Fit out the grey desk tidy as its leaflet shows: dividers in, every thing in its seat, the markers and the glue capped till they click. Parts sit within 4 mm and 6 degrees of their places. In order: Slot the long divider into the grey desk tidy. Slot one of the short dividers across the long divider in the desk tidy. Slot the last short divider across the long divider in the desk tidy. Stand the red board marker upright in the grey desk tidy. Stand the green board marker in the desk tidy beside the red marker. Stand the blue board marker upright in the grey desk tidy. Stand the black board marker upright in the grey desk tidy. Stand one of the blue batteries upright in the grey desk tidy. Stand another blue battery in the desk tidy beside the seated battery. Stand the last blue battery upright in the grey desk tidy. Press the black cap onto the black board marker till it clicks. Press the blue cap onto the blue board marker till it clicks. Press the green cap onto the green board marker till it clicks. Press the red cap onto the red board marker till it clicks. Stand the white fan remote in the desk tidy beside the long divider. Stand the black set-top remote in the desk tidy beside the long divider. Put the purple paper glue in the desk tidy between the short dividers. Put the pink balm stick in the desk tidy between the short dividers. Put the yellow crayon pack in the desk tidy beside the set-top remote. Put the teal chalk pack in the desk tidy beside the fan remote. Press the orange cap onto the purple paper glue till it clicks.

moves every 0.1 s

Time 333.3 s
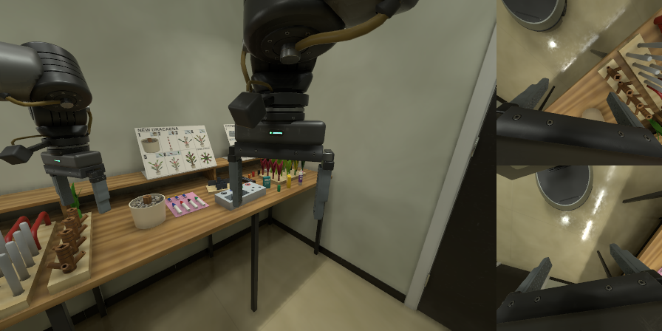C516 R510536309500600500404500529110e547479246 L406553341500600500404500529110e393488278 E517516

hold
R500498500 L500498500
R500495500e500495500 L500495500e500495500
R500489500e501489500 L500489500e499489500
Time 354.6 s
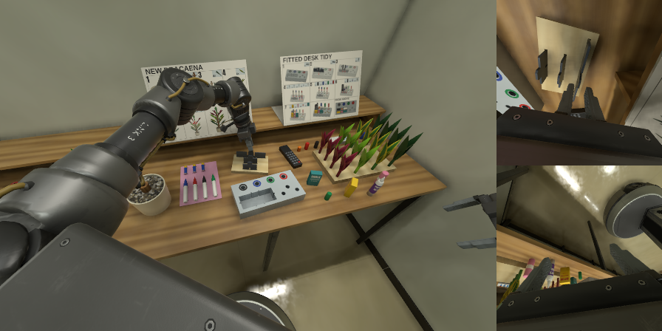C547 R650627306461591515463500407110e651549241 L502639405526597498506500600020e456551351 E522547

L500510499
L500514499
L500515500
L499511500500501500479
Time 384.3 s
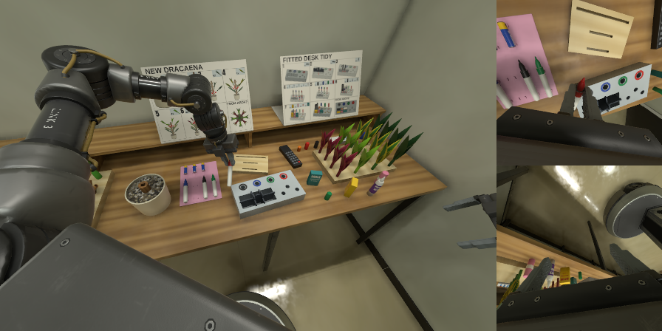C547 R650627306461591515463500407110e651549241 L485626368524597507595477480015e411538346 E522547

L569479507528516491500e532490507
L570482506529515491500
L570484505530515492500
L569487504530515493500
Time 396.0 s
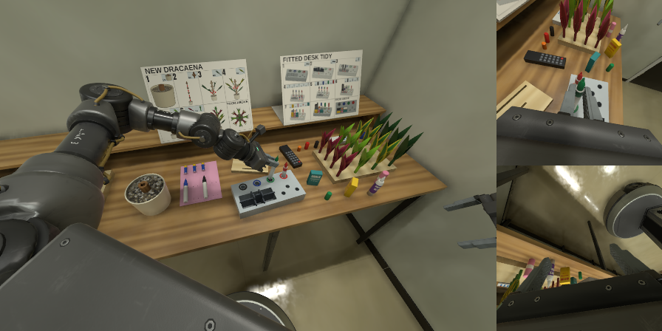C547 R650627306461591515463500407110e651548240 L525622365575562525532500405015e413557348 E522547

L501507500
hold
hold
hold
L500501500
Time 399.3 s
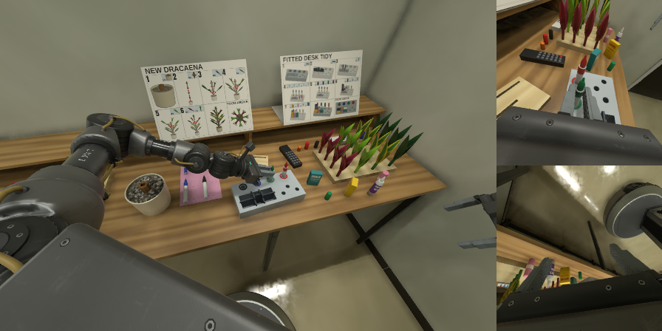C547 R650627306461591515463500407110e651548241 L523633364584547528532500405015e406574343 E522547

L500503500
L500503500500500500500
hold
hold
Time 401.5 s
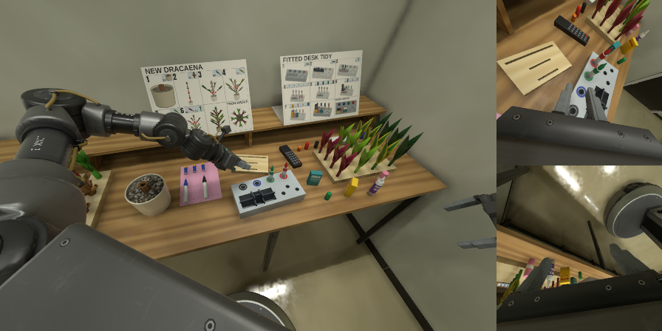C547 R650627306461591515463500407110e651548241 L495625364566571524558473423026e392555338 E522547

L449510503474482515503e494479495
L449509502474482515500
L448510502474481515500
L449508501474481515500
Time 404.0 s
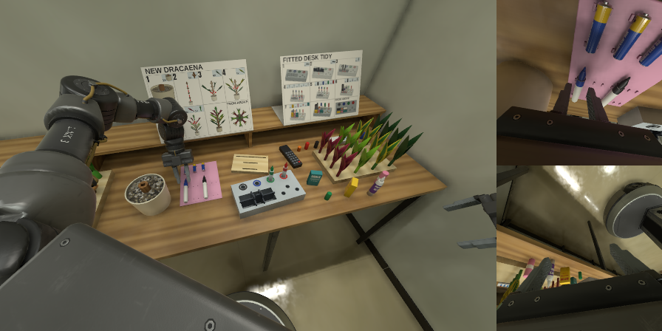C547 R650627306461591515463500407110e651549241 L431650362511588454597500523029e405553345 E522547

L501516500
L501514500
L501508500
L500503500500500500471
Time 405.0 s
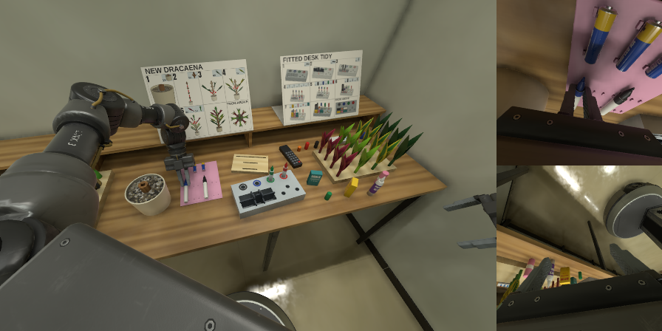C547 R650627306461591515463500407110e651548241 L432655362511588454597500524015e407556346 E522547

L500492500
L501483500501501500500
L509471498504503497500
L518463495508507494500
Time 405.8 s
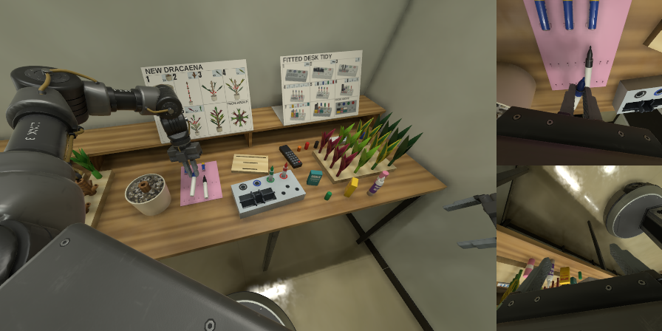C547 R650627306461591515463500407110e651549241 L447636362518595475598481498015e394545339 E522547

L547481502522521486500e491490494
L546481502522521486500
L546481501522521486500
L546480500522521486500
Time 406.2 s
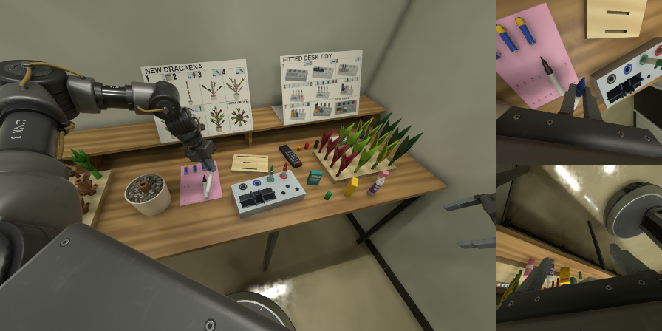C547 R650627306461591515463500407110e651548241 L466628363532595498587469462015e392542338 E522547

L547480500522520486500
L547480499522520487500
L547481499523520487500e504503503
L548483498523520487500
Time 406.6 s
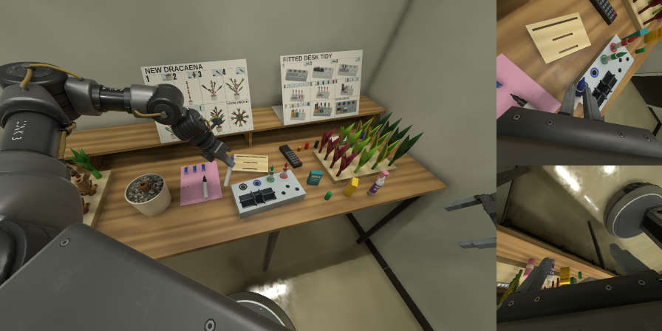C547 R650627306461591515463500407110e651548241 L485620362550585514566473431015e393543338 E522547

L548486497523520487500
L547490496523519488500
L543499496522518489500
L537509496520515490500
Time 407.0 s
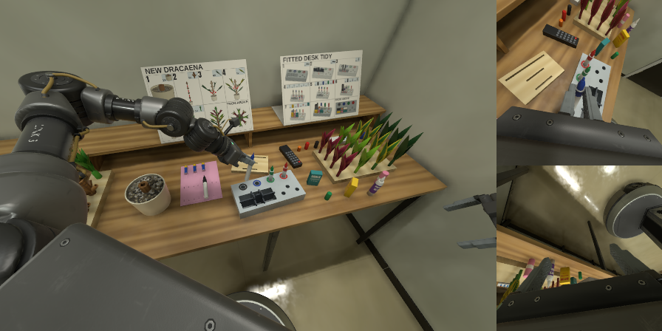C547 R650627306461591515463500407110e651548241 L504616361568570523541490410015e397549341 E522547

L525517497514510493500e509525505
L512520498508505496500
L504515499
hold
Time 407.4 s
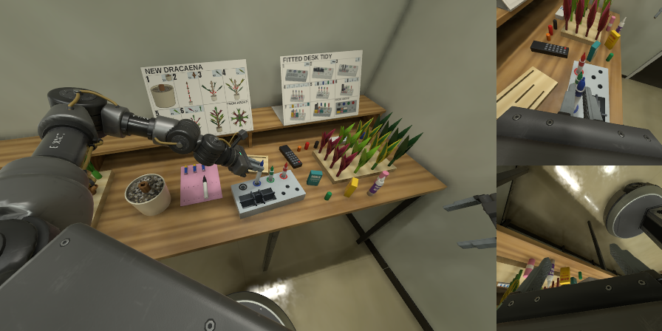C547 R650627306461591515463500407110e651549241 L511623360575561526532500405015e400557342 E522547

hold
hold
L500502500
L500504500
L501505500
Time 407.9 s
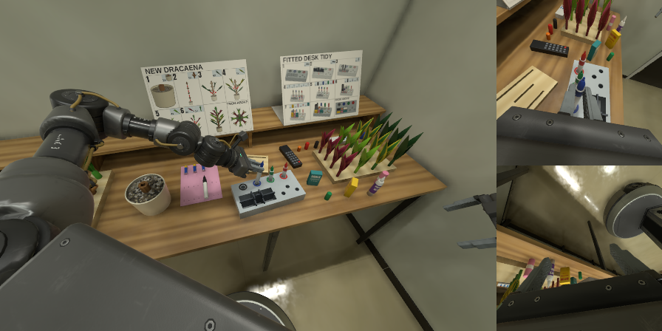C547 R650627306461591515463500407110e651549241 L511624360575561526532500405015e400558343 E522547

L501503501
L502502501
L502501500
L502502500
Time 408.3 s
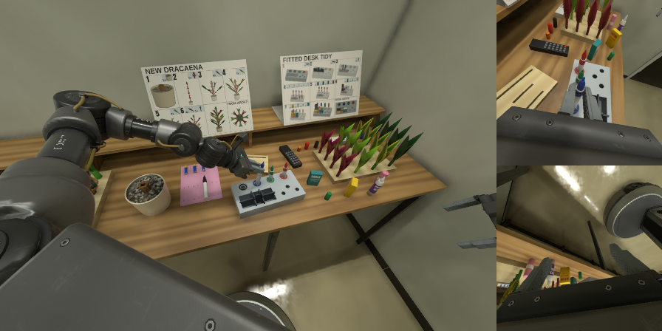C547 R650627306461591515463500407110e651549241 L512625360575561526532500405015e401559343 E522547

L500502500501501497500
L498502499501501495500
L496502499502500494500
L495502498502500495500
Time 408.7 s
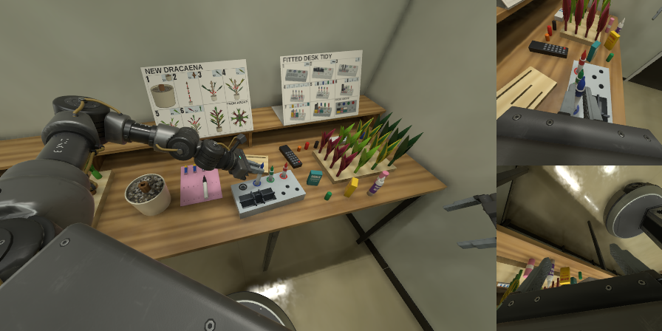C547 R650627306461591515463500407110e651549241 L511626360578557526532500405015e398562341 E522547

L496502498502500495500
L496502498501500495500
L496502498501500495500
L496503498501500495500
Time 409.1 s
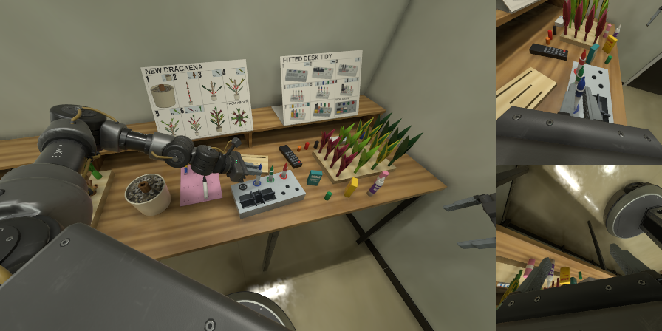C547 R650627306461591515463500407110e651549241 L510627359581551527532500405015e394566339 E522547

L496503499502500496500
L497504499501500497500
L498504500501500498500
L499505500
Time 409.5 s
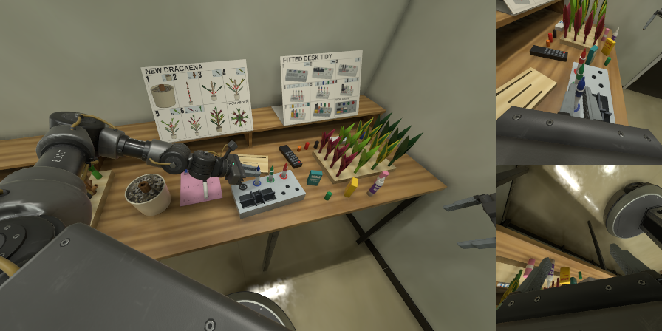C547 R650627306461591515463500407110e651549241 L508628359584547528532500405015e392569337 E522547

L500505500
L500505500
L500505500
L500505500
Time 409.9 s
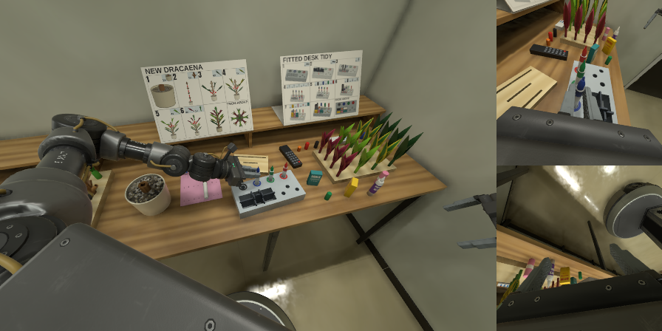C547 R650627306461591515463500407110e651549241 L508630359584547528532500405015e393571337 E522547

L500505500
L500505500
L500505499
L500505499
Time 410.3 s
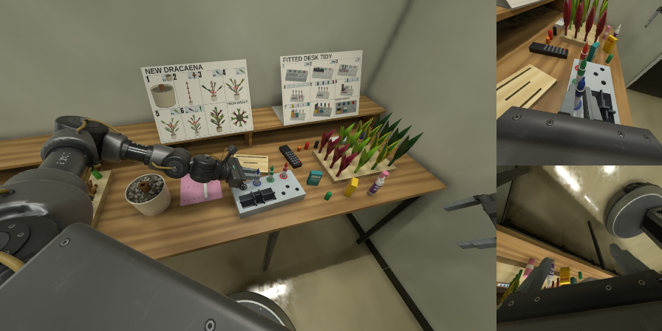C547 R650627306461591515463500407110e651549241 L508632359584547528532500405015e393572337 E522547

L500505500
L500504501
hold
hold
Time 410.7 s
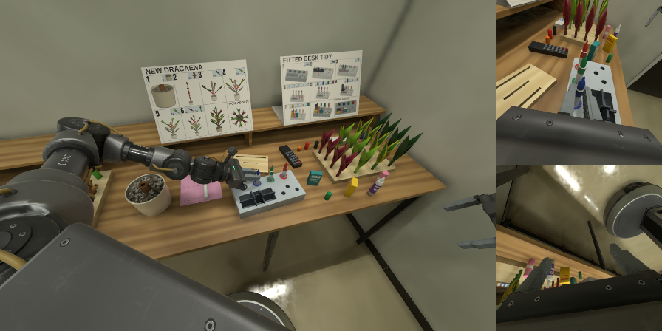C547 R650627306461591516463500407110e651549241 L509633359584546528532500405015e393573337 E522547

hold
L500500500500500500500
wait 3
L500500500500500500511
hold
hold
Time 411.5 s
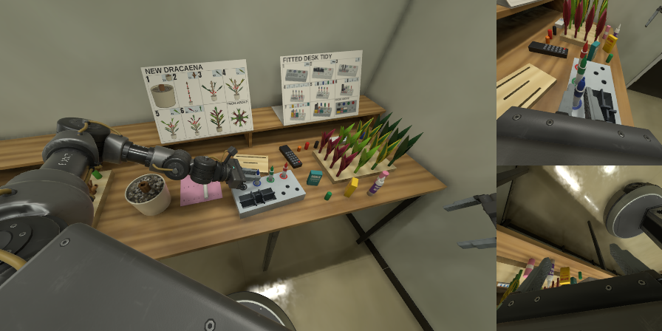C547 R650627306461591515463500407110e651549241 L509633359584546528532500405019e393573337 E522547

hold
L497498499
L487491496500500501500
L478482494498499502500
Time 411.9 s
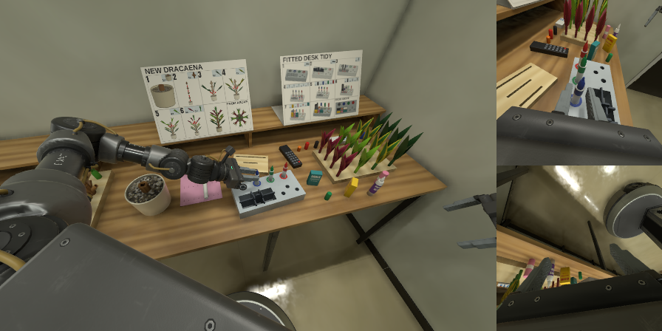C547 R650627306461591515463500407110e651549240 L507632358584547528532500405026e391572336 E522547

L478472497494497503500
L481472502489494505500
L480482507483490508500
L475495509478486511500
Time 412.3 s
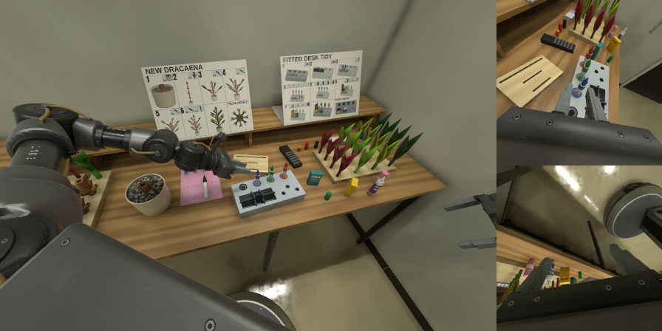C547 R650627306461591515463500407110e651549241 L497623359577558527542487410026e385561333 E522547

L471504511475483513500
L468508511474482514500e508473507
L468510510474482514500e512475508
L469510509474482515503
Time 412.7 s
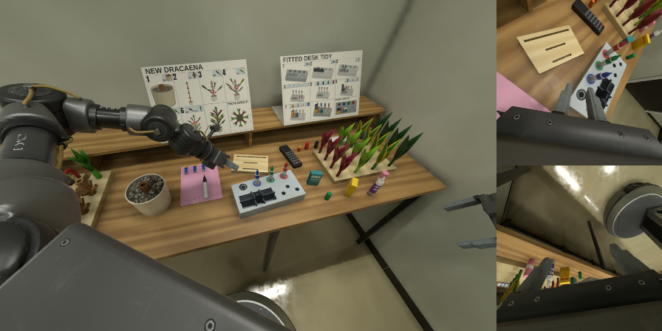C547 R650627306461591515463500407110e651549241 L484626363558579519566468432026e386552335 E522547

L470509507474481515500
L469509506474481516500
L469508505475481516500
L470507504475481516500
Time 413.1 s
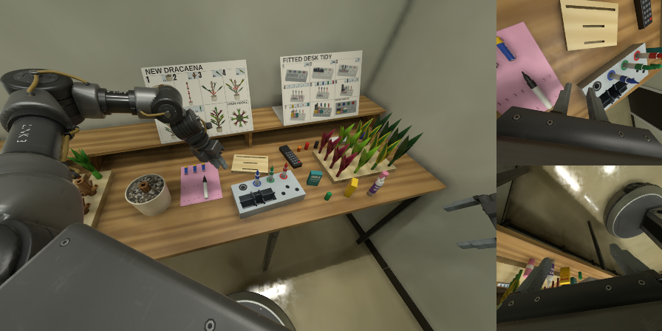C547 R650627306461591515463500407110e651549241 L473629365540592504585465460029e392546338 E522547

L470506503475481516500
L471505503475481516500
L471506503475481516500e532495514
L471508502475482516500e536498515
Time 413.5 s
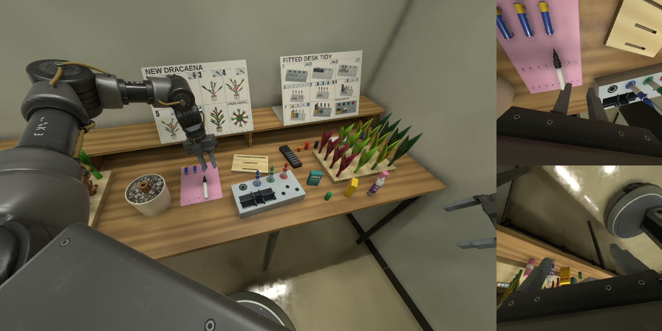C547 R650627306461591515463500407110e651549241 L461631367522595479597477496029e402543343 E522547

L473511501477483516500e538503515
L477515501480485514500e539506514
L483523501486489510500e533511511
L490525501492494506500
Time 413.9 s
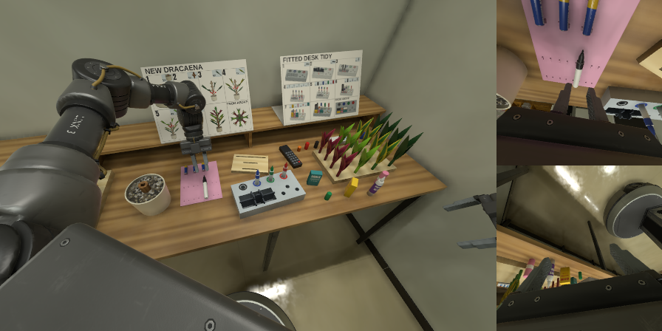C547 R650627306461591515463500407110e651549240 L451638367512589456598498521029e416545348 E522547

L495521499
L498515499499499501500
L499514500
L500516500
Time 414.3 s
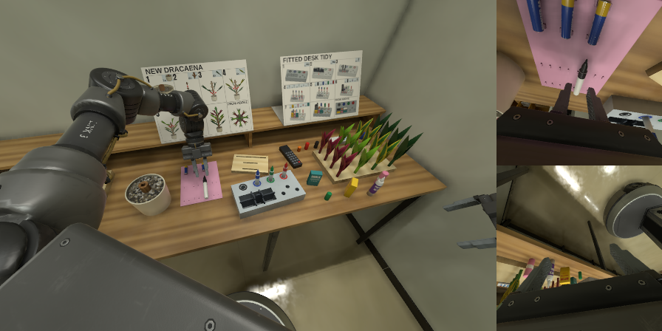C547 R650627306461591515463500407110e651549241 L451645367511588454597500523029e420550350 E522547

L501515500
L501510500
hold
hold
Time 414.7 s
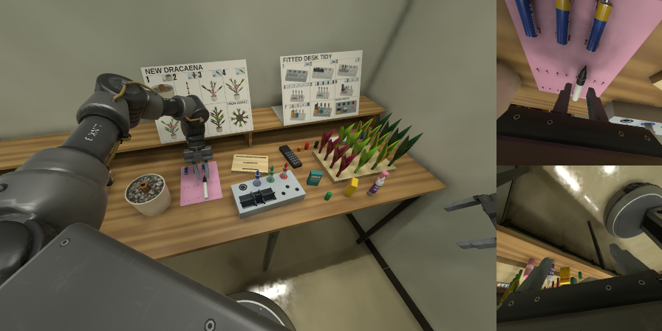C547 R650627306461591515463500407110e651549241 L451649367511588454597500523029e421553350 E522547

hold
L500507501
L501513501500499500500
L501516500
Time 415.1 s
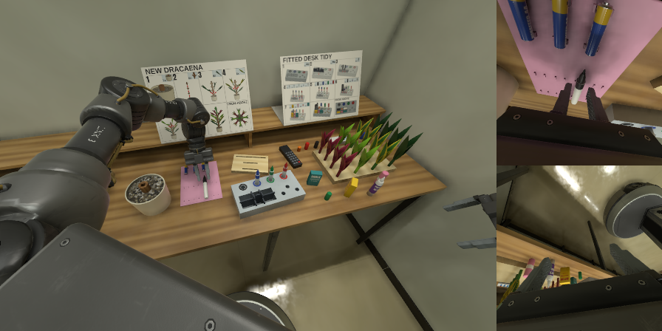C547 R650627306461591515463500407110e651549241 L451652367511588454597500523029e421555350 E522547

L501514500500499500500
L500509500
L500503500500499500471
hold
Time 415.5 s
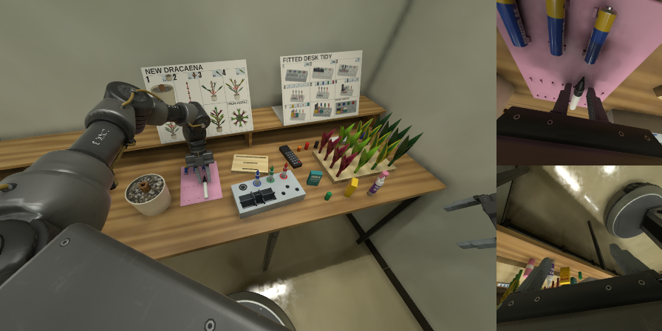C547 R650627306461591515463500407110e651549241 L451655367511588454597500524029e422558350 E522547

hold
L500500500
L500499500
L500492500
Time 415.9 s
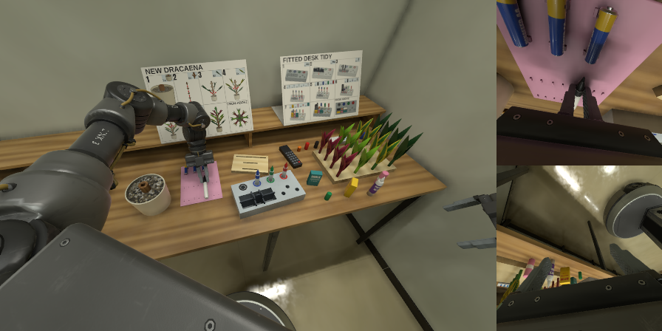C547 R650627306461591515463500407110e651549241 L451654367512588454597500525015e422558350 E522547

L501483500501501500500
L505471497504504497500
L510463495508507495500
L516464494514513491500
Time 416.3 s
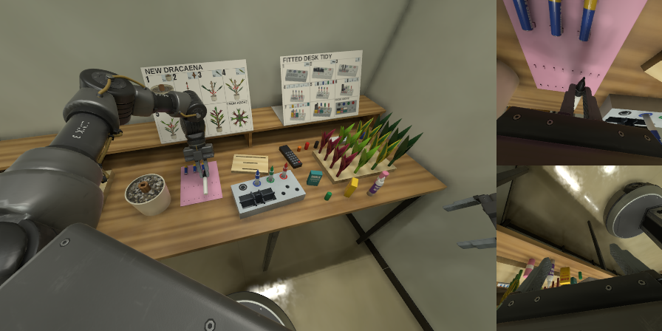C547 R650627306461591515463500407110e651549241 L454643366513591461598494518015e416550348 E522547

L522471495518517487500
L525477496521520485500
L526480496522521485500
L527482496522521486500
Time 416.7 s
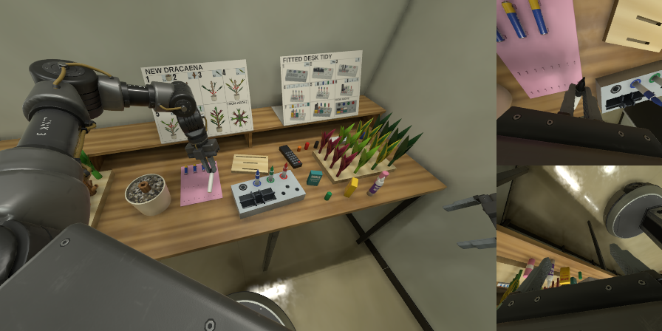C547 R650627306461591515463500407110e651549241 L463634365521596481597476489015e402543343 E522547

L527482495522521486500
L527481495522521486500
L527481495523521486500
L527481494523521486500
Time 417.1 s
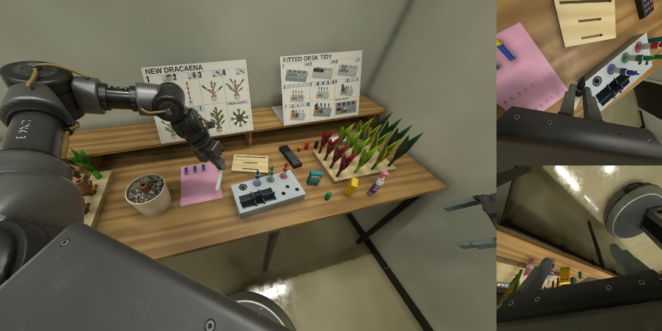C547 R650627306461591515463500407110e651549241 L475626363539592505580469449015e394543339 E522547

L527481493523521486500
L527481492523520487500
L528482492523520487500e486508492
L528484491523520487500e488510493
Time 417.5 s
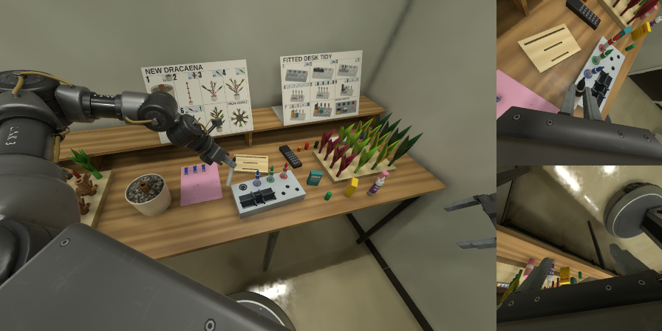C547 R650627306461591515463500407110e651549241 L485619360556581518559476423015e388545335 E522547

L527489490523520488500
L524498490522517489500
L520508491519514491500
L514517493512509494500
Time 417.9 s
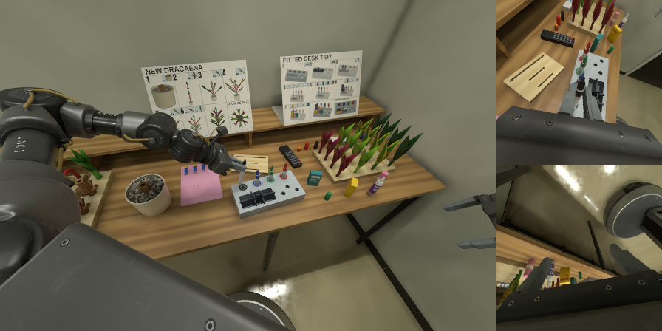C547 R650627306461591515463500407110e651549241 L496619356573564525535497406015e385553334 E522547

L507520496507505497500
L503515498
hold
L500501500
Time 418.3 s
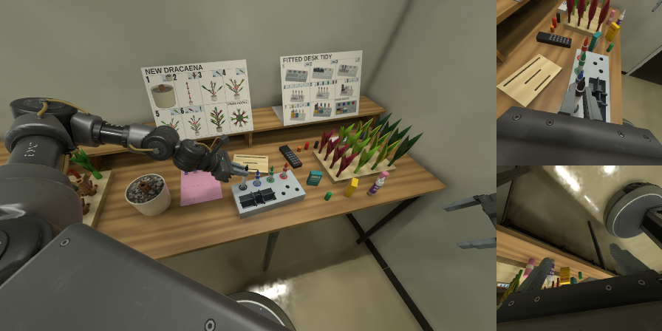C547 R650627306461591515463500407110e651549241 L497623355574562526532500405015e386559334 E522547

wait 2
L500501500
L500503500
L500505500
L501504500
